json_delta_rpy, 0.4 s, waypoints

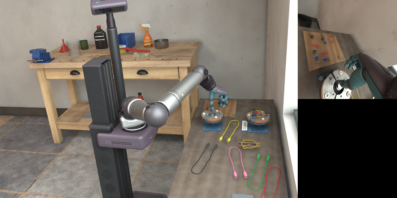R 471 142 94, -2 0 -100, 75 67 -1, 43, tips 16 14 125, 24 72 125, 6 73 125, -10 43 56, -22 42 51. Base. Camera 663 -1427 829, -31 87 -39, 95 29 -10

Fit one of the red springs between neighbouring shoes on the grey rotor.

{"arm": {"position": {"x": -9.2, "y": 42.8, "z": 18.4}, "grip": 0.40, "thumb": {"thumb_x": -0.2, "thumb_y": 5.4, "thumb_z": -1.1}, "index": {"index_x": 0.0, "index_y": 1.0, "index_z": 0.0}, "middle": {"middle_x": 1.0, "middle_y": 0.0, "middle_z": 0.0}, "ring": {"ring_x": 0.0, "ring_y": -1.6, "ring_z": 5.7}, "little": {"little_x": 0.5, "little_y": -2.1, "little_z": 4.6}}}
